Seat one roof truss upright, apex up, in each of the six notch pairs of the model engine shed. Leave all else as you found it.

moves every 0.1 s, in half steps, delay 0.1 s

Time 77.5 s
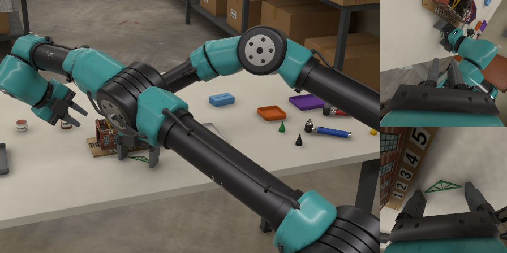C526 R469695588500600500591500459086 L435653566564567537555426539022

hold
hold
R500502500500500500486
hold
hold
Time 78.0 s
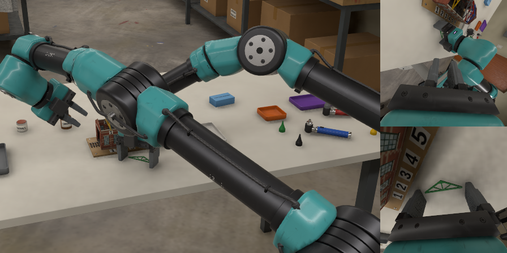C526 R469696588500600500591500459083 L435653566564567537555426539022

hold
hold
R501502498498500499496
hold
hold
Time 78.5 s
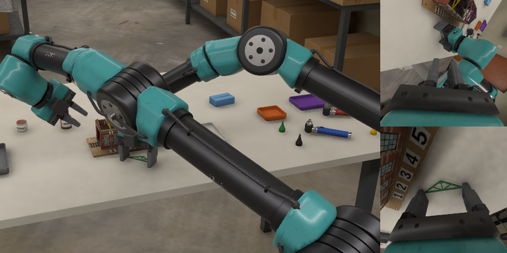C526 R469695588499600500591500459075 L435653566564567537555426539022

R500472500500498500500
R501446498498492501500
R497446497493466508500
R496466493487438517500
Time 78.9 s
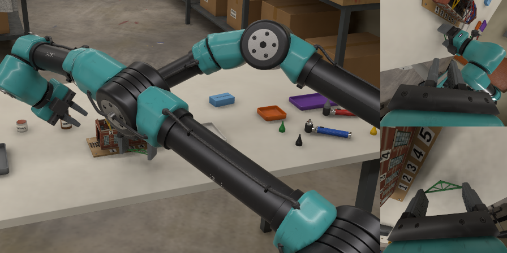C526 R469688587498600499594501465075 L435653566564567537554426539022

R496470493485426523500
R496472493488424526500
R494474492492422529500
R495474490495422532500
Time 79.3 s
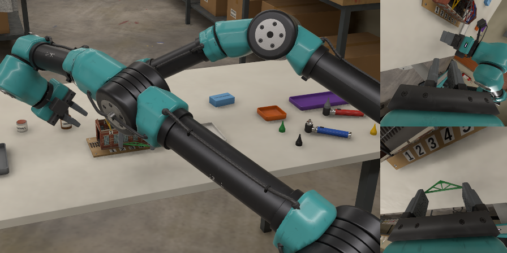C526 R468682586485598485597517519075 L435653566564567537555426539022

R496476491498424535500
R496474493501428538500
R496474493505428541500
R496472493510428545500 L503502503
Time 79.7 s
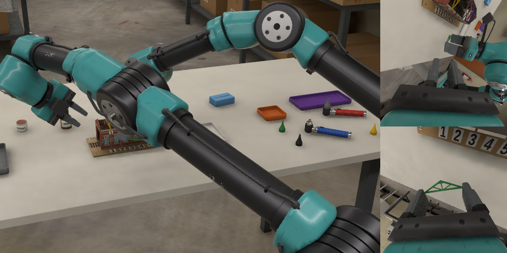C526 R467677584471592473564539566075 L435653566564567537554426539022

R493472494513432548500 L523506515
R493474494517436549500 L545514530
R495474494521438550500 L570522547
R497476495524444547500 L584528556
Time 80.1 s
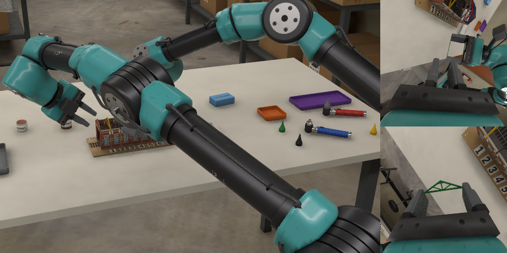C526 R466670582456582465508543590075 L442655571564567537554426539022

R497480495520458539500 L580528546
R497484497513470529500 L566528532
R499492498506484514500 L547526516
L534522506
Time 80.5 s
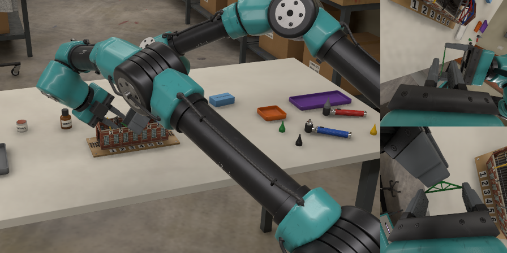C526 R465667581446575461472528592075 L458662580564567537554426539022

R500500500 L516512501
hold
hold
hold
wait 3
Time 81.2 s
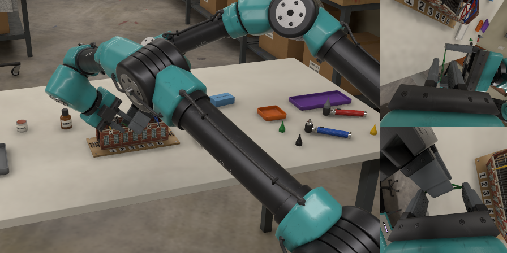C526 R465667581446575461471528592075 L461664580564567537554426539022

hold
L500500500500500500478
hold
hold
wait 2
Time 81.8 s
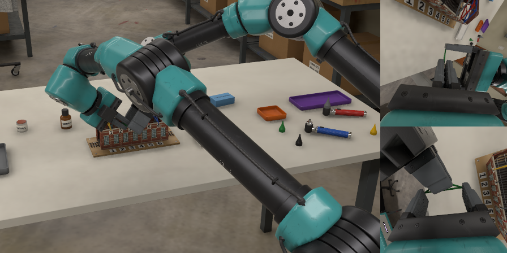C526 R465666581446575461471528592075 L461664580564567537554426539002

hold
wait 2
R500500500500498500511
hold
hold
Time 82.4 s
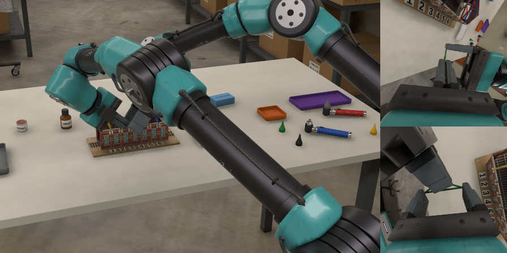C526 R466666581446575461471528592079 L461664580564567537555426539002

hold
hold
hold
R518486509 L486504504498500508500
R541474522 L473506513495500517500
